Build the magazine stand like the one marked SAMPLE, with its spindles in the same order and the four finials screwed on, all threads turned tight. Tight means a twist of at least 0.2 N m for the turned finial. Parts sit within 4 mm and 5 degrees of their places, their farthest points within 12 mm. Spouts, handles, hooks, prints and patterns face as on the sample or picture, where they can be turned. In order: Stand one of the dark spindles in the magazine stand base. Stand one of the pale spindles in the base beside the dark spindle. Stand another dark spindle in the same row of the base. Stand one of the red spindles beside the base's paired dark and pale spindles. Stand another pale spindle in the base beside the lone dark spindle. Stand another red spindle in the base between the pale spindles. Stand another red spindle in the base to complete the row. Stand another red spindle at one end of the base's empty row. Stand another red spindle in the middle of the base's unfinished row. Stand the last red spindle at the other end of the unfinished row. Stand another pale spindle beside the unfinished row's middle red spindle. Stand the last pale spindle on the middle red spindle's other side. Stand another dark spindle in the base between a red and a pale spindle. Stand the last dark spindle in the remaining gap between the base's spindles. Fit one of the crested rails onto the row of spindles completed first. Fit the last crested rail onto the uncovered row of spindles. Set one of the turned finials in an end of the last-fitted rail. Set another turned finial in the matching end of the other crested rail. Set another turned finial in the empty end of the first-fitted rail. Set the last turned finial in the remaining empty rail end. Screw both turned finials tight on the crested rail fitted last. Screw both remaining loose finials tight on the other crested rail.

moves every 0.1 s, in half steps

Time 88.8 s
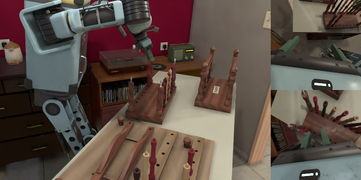C525 R521593541540591513531500405032e500522463 L492577632552577463442500419110e394548683

R498484386500520502500
R498490386500518502500
R498494384500518500500e459492402
R498496384498520500500
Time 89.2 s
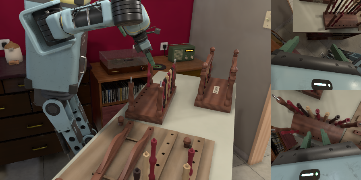C525 R520591519541591509519501402032e493520441 L492577632552577462442500419110e394548683

R498496384498520500500
R498498384500520500500
R498500382500520500500
R498498384498520500500e425514416
